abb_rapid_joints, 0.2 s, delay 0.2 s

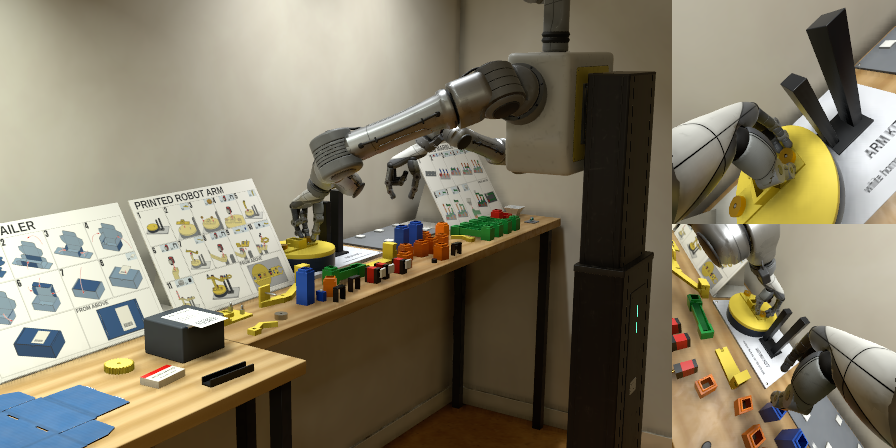R joints 38 42 -54 133 28 -85 53, 528 -85 192, 0 0 -100, 89 45 0, 20, tips 14 25 134, 17 76 135, 7 47 80, -11 43 71. L joints 56 44 -78 96 31 -54 69, 700 129 88, 0 -1 -100, -97 23 0, 23, tips 15 -31 133, 26 -70 135, 6 -72 135, -11 -46 60. Torso joints 813. Base. Camera -759 2057 604, 57 -80 -20, -82 -58 0
T_ROB_R: MoveAbsJ [37.8,42.0,-54.2,133.4,28.2,-85.1,53.4], vmax, fine, tool0;
T_ROB_R: g_MoveTo 19.8;
T_ROB_R: Set_thumb [14.4,25.4,134.3];
T_ROB_R: Set_index [16.7,75.7,135.4];
T_ROB_R: Set_middle [6.7,47.0,80.0];
T_ROB_R: Set_ring [-10.6,43.4,71.0];
T_ROB_L: MoveAbsJ [56.0,43.7,-78.3,96.0,30.8,-53.6,68.9], vmax, fine, tool0;
T_ROB_L: g_MoveTo 23.2;
T_ROB_L: Set_thumb [15.5,-31.4,133.3];
T_ROB_L: Set_index [25.6,-69.8,135.3];
T_ROB_L: Set_middle [6.4,-71.8,135.1];
T_ROB_L: Set_ring [-10.8,-46.2,60.3];
Set_torso [812.6];
Set_base [0.0,0.0,0.0];

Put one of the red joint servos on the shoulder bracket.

T_ROB_R: MoveAbsJ [37.9,42.0,-54.2,133.4,28.2,-85.3,53.4], vmax, fine, tool0;
T_ROB_R: Set_thumb [14.2,24.8,134.3];
T_ROB_R: Set_index [16.7,76.0,135.4];
T_ROB_R: Set_middle [7.0,47.1,79.7];
T_ROB_R: Set_ring [-10.6,43.2,70.5];
T_ROB_L: MoveAbsJ [54.0,32.8,-72.8,91.9,24.2,-85.7,101.5], vmax, fine, tool0;
T_ROB_L: g_MoveTo 19.8;
T_ROB_L: Set_thumb [15.5,-32.4,134.3];
T_ROB_L: Set_index [25.6,-67.8,135.3];
T_ROB_L: Set_middle [6.4,-69.8,135.1];
T_ROB_L: Set_ring [-10.8,-43.2,71.3];
